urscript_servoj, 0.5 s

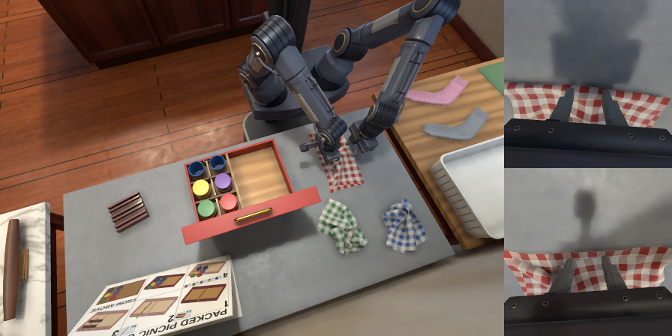R joints -26 36 -6 102 -11 46 -62, 444 -45 826, 0 14 -99, -100 -1 -1, 42. L joints -11 35 10 103 -25 50 -52, 442 72 826, 0 -11 -99, 100 0 0, 42. Torso joints 409. Base. Camera 759 -421 1730, -37 10 -93, 29 96 -2
servoj([-0.4464, 0.6369, -0.1018, 1.7778, -0.1919, 0.8071, -1.0773]) # right
rq_move(159) # right
servoj([-0.1915, 0.6094, 0.1825, 1.8038, -0.4444, 0.8685, -0.9090]) # left
rq_move(158) # left
set_torso([0.409])
set_base([0.000, 0.000, 0.0000])

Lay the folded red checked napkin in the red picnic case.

servoj([-0.4426, 0.6506, -0.1024, 1.7827, -0.1937, 0.7870, -1.0758]) # right
servoj([-0.1915, 0.6238, 0.1767, 1.8102, -0.4524, 0.8467, -0.9031]) # left
set_base([0.000, 0.000, 0.0004])
